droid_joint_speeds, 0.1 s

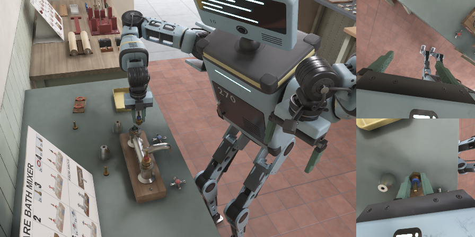R joints 129 64 -118 131 -95 75 1, 374 -279 50, 0 0 -100, -91 41 0, 27. L joints 25 122 28 118 131 -95 39, 339 351 343, 0 0 -100, 0 -100 0, 110. Torso joints 420. Base. Camera 900 587 850, -51 -60 -62, -79 62 5

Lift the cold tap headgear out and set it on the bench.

[-0.15, -0.03, -0.04, -0.03, -0.16, -0.10, 0.26, 1.00, 0.01, 0.00, 0.00, 0.00, 0.00, 0.00, 0.00, 0.00, 0.000, 0.000, 0.000, 0.00]
